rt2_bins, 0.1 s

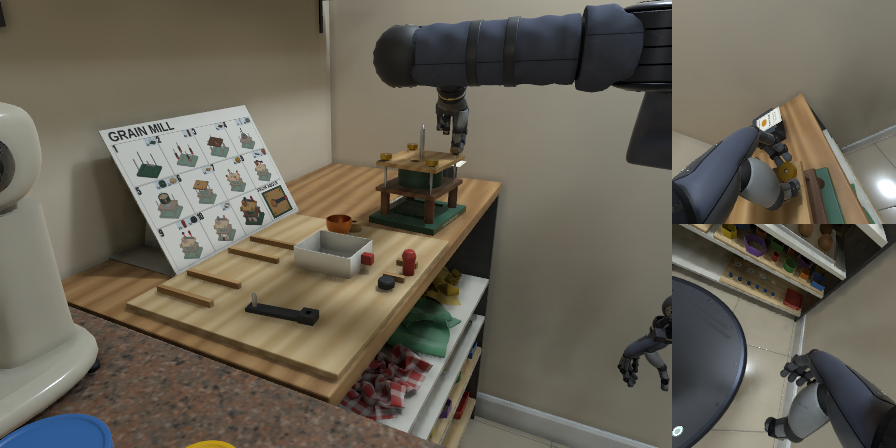R 96 -291 487, -37 0 -93, 93 0 -37, 60, tips 15 9 125, 21 84 126, 4 85 125, -12 85 122, -28 87 109. L 529 -13 1070, 0 1 -100, -50 87 1, 25, tips 18 -26 124, 23 -67 125, 6 -66 125, -10 -43 56, -22 -42 51. Camera -155 956 1308, 71 -61 -35, -65 -76 -1

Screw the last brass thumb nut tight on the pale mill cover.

0 128 128 128 128 128 128 95 128 128 128 128 128 128 128 128 128 128 128 128 128 128 128 128 128 128 128 128 162 188 127 129 128 128 128 128 128 128 128 128 128 129 127 128 129
